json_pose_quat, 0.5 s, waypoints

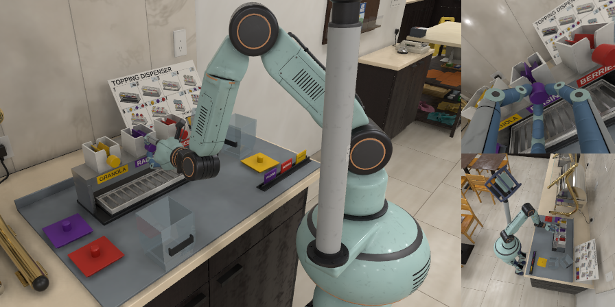R 509 249 175, 98 -9 -20, -21 -49 -84, 24, tips 0 -19 145, 17 11 145, -18 11 146. Base. Camera -339 790 698, 61 -63 -49, -72 -70 1
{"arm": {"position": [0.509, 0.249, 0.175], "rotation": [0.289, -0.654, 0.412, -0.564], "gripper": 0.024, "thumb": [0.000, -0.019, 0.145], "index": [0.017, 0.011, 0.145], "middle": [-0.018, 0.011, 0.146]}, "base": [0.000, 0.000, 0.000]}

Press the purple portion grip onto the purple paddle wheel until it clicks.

{"arm": {"position": [0.514, 0.251, 0.176], "rotation": [0.164, -0.693, 0.308, -0.630], "gripper": 0.010, "thumb": [0.000, 0.007, 0.130], "index": [-0.017, -0.008, 0.119], "middle": [0.017, -0.008, 0.119]}}
